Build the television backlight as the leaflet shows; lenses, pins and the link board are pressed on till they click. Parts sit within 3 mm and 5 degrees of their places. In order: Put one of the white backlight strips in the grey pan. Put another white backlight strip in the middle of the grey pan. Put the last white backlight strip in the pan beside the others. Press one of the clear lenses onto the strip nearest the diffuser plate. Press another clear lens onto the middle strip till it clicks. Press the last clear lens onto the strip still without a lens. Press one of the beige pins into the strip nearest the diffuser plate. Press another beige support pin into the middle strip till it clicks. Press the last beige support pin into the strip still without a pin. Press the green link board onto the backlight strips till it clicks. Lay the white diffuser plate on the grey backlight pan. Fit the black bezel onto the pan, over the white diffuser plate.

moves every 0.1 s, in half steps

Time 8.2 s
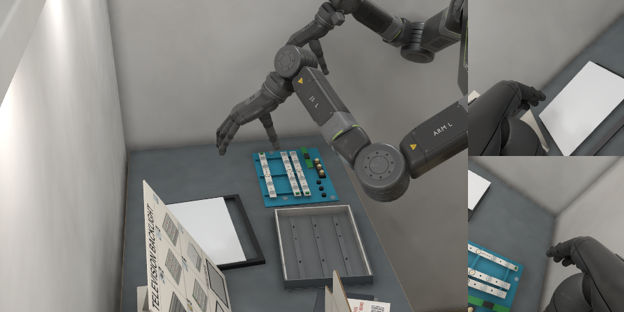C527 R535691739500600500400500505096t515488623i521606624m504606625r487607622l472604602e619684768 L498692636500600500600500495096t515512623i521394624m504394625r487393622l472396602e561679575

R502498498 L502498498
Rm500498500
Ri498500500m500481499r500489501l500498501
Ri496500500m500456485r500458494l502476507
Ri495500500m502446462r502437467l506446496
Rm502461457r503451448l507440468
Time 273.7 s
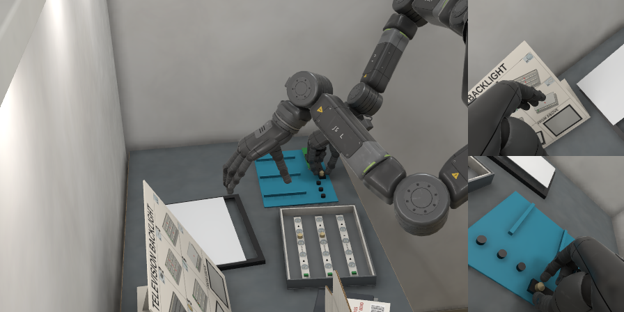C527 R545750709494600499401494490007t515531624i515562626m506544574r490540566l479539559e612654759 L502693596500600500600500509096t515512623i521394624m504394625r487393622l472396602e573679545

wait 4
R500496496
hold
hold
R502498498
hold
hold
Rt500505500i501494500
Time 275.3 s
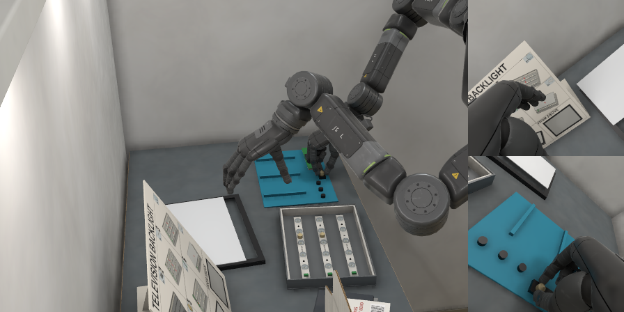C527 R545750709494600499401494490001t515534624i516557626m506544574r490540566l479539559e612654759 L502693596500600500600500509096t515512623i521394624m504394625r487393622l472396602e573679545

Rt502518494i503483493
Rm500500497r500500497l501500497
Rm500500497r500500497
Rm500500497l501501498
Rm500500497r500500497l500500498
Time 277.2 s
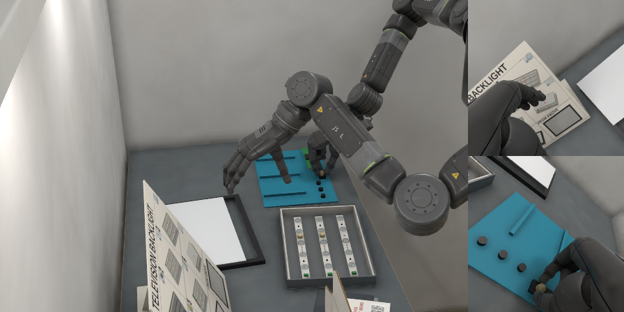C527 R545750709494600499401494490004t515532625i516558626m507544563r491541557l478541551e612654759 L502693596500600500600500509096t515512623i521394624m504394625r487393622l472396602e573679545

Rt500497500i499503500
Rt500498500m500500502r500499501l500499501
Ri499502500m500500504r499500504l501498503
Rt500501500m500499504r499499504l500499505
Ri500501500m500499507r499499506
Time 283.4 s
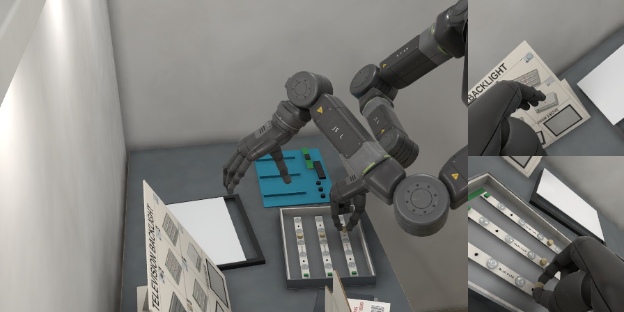C527 R551747636493600503400493499000t517537624i517557626m507545563r490543556l478542551e579694714 L502693596500600500600500509096t515512623i521394624m504394625r487393622l472396602e573679545

hold
hold
R504500498t502529487i505472486
R504504496t502530486i505470485
R504506496
R502506498
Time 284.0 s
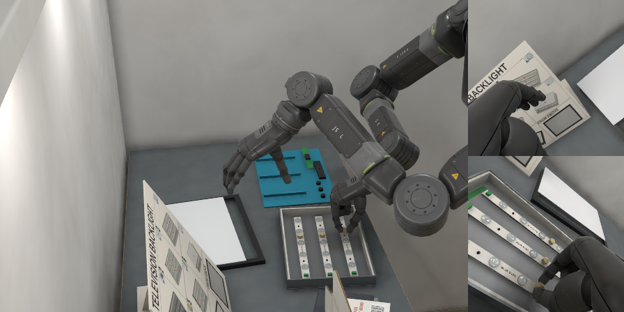C527 R552748635493600503400493499000t517537624i516557626m507545563r490543556l478542551e579694713 L502693596500600500600500509096t515512623i521394624m504394625r487393622l472396602e573679545

R502504500
R500502502
R502504502
R502506502
hold
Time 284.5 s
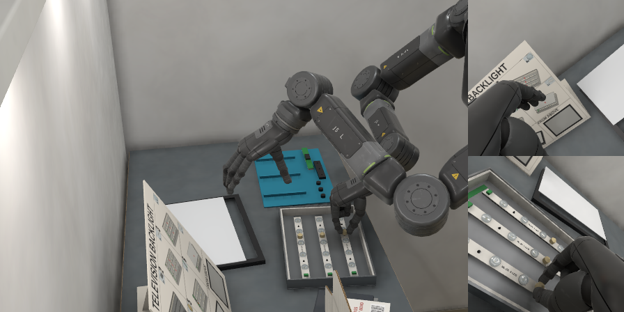C527 R551749635493600503400493499000t517537624i516557626m507545563r490543556l478542551e580695714 L502692596500600500600500509096t515512623i521394624m504394625r487393622l472396602e573679545

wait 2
R504506500
R504508500
R504510502t501530486i506469484
R504510502
hold
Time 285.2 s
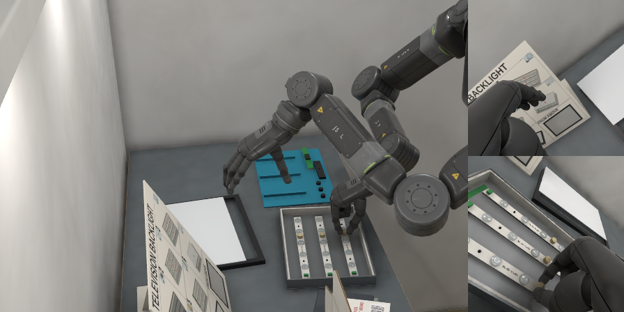C527 R551749635493600502400493499000t516537624i516557626m507545563r490543556l478542551e580695714 L502692596500600500600500509096t515512623i521394624m504394625r487393622l472396602e573679545

R504510502
hold
hold
R504512502
R506516504
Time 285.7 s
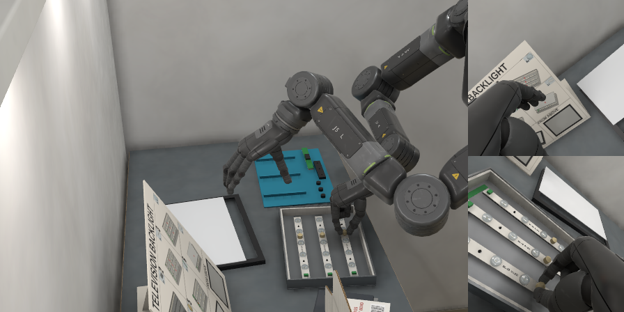C527 R551749635493600502400493499000t516537624i516557626m507545563r490543556l478542551e580695714 L502692596500600500600500509096t515512623i521394624m504394625r487393622l472396602e573679545

R506518504
R506520504
R506522504
R508524505
hold
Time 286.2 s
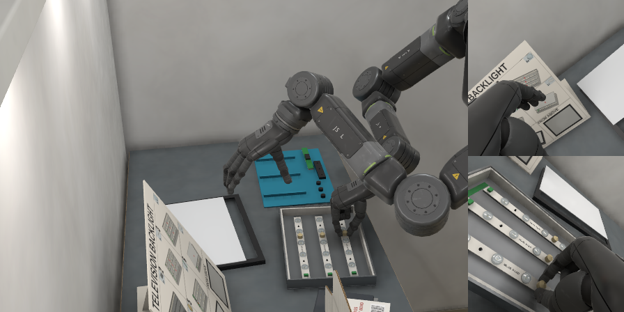C527 R552751635492600502400492499000t514538624i516557626m507545563r490543556l478542550e580695714 L502692596500600500600500509096t515512623i521394624m504394625r487393622l472396602e573679545

hold
R508518505502500496500t505532484i507467482
Rt506534482i508465480
Rt506535481i508464479
R508522505
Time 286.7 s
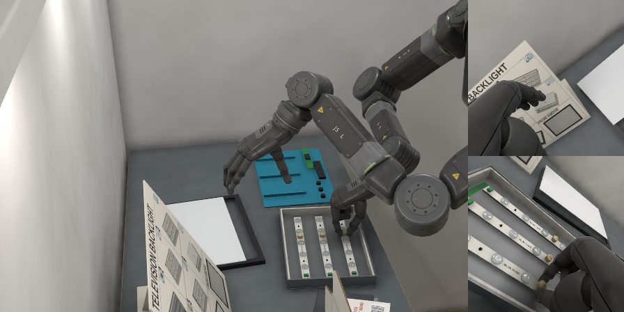C527 R552751635492600502400492499000t514538624i516557626m507545563r490543556l478542550e581695714 L502692596500600500600500509096t515512623i521394624m504394625r487393622l472396602e573679545

R508524505
R510526505
hold
hold
R508520503t505532484i507467481
R506516502t505530486i507469484
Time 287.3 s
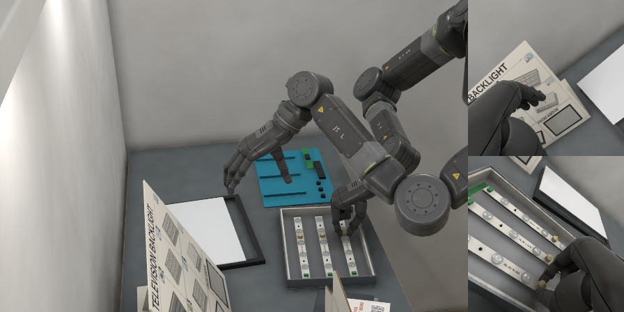C527 R552751635492600502400492499000t514538624i516557626m507545563r490543556l478542550e581696714 L502692596500600500600500509096t515512623i521394624m504394625r487393622l472396602e573679545

R504510500t504528487i506470485e494496498
R504506500t504527488i506471486
R502502498t504526488i505472486
R502498498t504526489i505472487
Ri505473487
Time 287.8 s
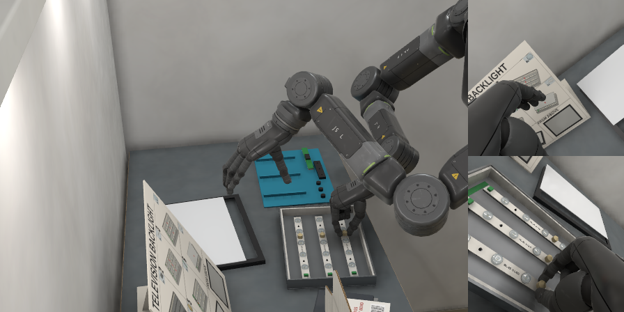C527 R552750635494600503400494499000t514538624i517557626m507545563r490543556l478542550e579695713 L502693596500600500600500509096t515512623i521394624m504394625r487393622l472396602e573679545

Rt504525489
hold
hold
R502498500i505474488
R502496500
hold
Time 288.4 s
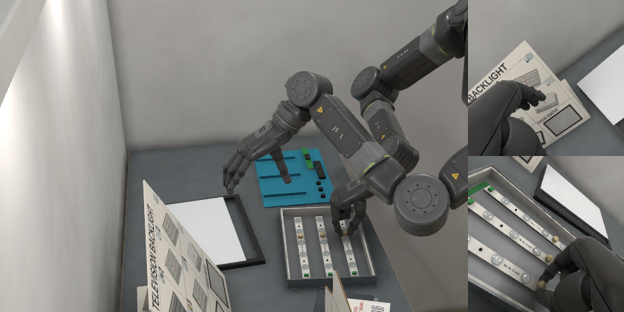C527 R552750635494600503400494499000t514537624i516557626m507545563r490543556l478542550e579695713 L502693596500600500600500509096t515512623i521394624m504394625r487393622l472396602e573679545

hold
hold
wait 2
Rt502513496i502486495
Rt500501500i500499500
Rt500499500i500501500
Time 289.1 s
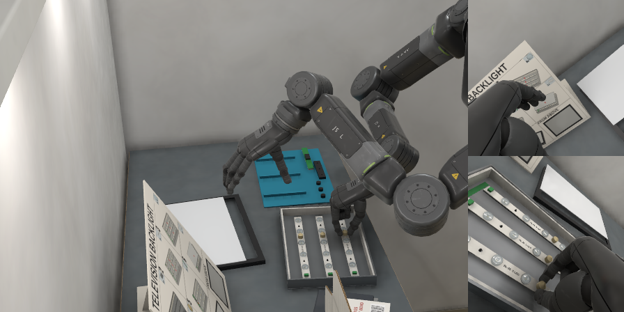C527 R552750635494600503400494499001t514536625i516559626m507545563r490543556l478542550e579695713 L502693596500600500600500509096t515512623i521394624m504394625r487393622l472396602e573679545

Rt500499500i500502500
Rt500499499i500502499
Rt500498499i499502499
Rt501496500i500503500m500499504r500498503l501499503
Ri500502500r500499503l500499503
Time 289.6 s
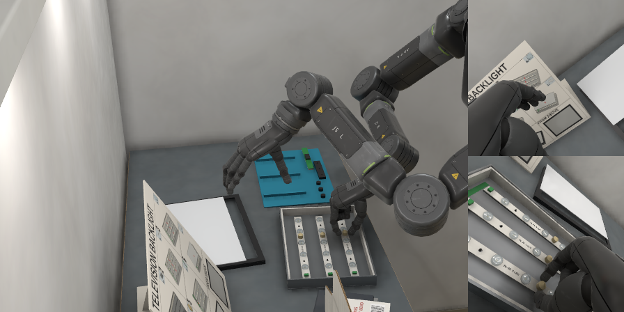C527 R552750635494600503400494499005t514533624i515562625m507545564r490543557l478541551e579695713 L502693596500600500600500509096t515512623i521394624m504394625r487393622l472396602e573679545

Rm500499508r500498506l501498506
Rm500500505r500499504l500499503
Rm499501504r500500504
Rm499500502r500500502l501500502
Rm500500502r500500502l501500502
R500494500498500500500m500500502r500500502
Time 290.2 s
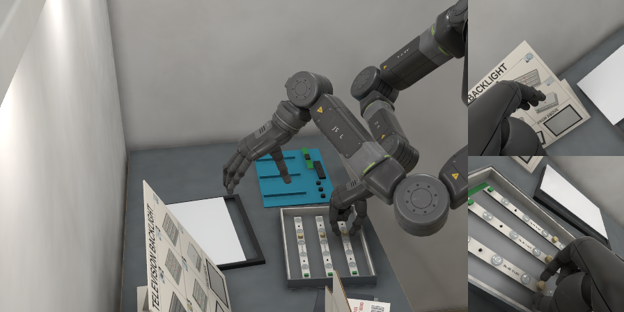C527 R552750635494600503400494499008t515531624i516563625m506544572r490541564l479539558e579695713 L502693596500600500600500509096t515512623i521394624m504394625r487393622l472396602e573679545

R500492500496500500500m500500502r500500502l500500502
R500490500496500500500r500499501
R502494500496500500500r500499501
R502496500
hold
